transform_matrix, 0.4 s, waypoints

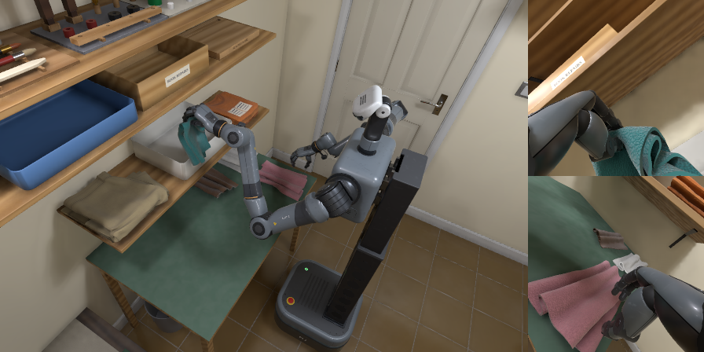R 376 -322 111, 6 0 -100, 94 33 6, 50, tips 17 13 124, 27 80 125, 6 80 125, -16 80 121. L 684 184 612, 85 -3 -53, -53 1 -85, 6, tips 9 -28 122, 24 -48 124, 6 -52 127, -13 -50 122. Base. Camera -8 998 1365, 29 -64 -71, -88 -47 7
right matrix: -0.331 0.942 0.057 0.376 0.944 0.331 0.005 -0.322 -0.014 0.055 -0.998 0.111; gripper: 0.050; thumb: 0.017 0.013 0.124; index: 0.027 0.080 0.125; middle: 0.006 0.080 0.125; ring: -0.016 0.080 0.121
left matrix: -0.030 -0.529 0.848 0.684 -1.000 0.009 -0.030 0.184 0.008 -0.849 -0.529 0.612; gripper: 0.006; thumb: 0.009 -0.028 0.122; index: 0.024 -0.048 0.124; middle: 0.006 -0.052 0.127; ring: -0.013 -0.050 0.122
base: 0.000 0.000 0.000

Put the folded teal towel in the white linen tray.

right matrix: -0.331 0.942 0.057 0.375 0.944 0.331 0.005 -0.322 -0.014 0.055 -0.998 0.111; index: 0.026 0.080 0.125; ring: -0.015 0.080 0.121
left matrix: -0.026 -0.522 0.853 0.693 -1.000 0.004 -0.027 0.184 0.011 -0.853 -0.522 0.613; gripper: 0.000; thumb: 0.021 -0.062 0.109; index: 0.022 -0.029 0.114; middle: 0.006 -0.037 0.119; ring: -0.012 -0.043 0.118
